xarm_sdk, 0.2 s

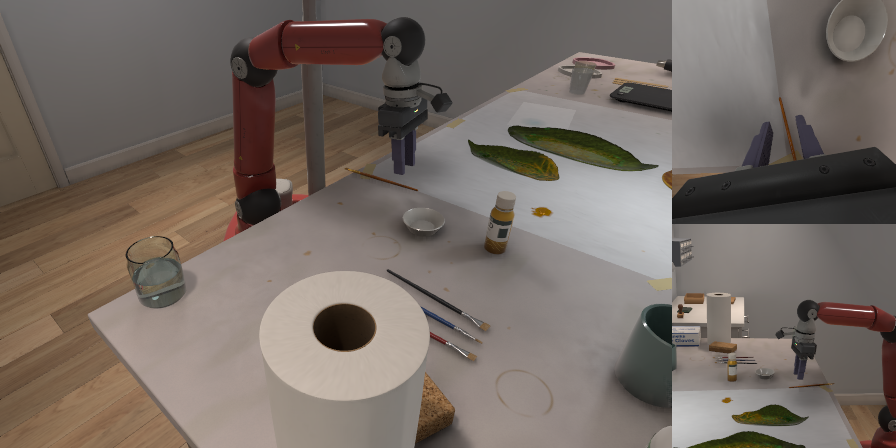R 296 338 53, 6 8 -100, 81 -59 0, 33. Camera 1078 186 451, -82 2 -57, 3 100 -2
arm.set_servo_cartesian([296.2, 337.8, 52.7, -179.9, -5.6, 54.1])
arm.set_gripper_position(256)

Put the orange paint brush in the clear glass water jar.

arm.set_servo_cartesian([295.8, 337.7, 43.0, -179.9, -5.5, 54.1])
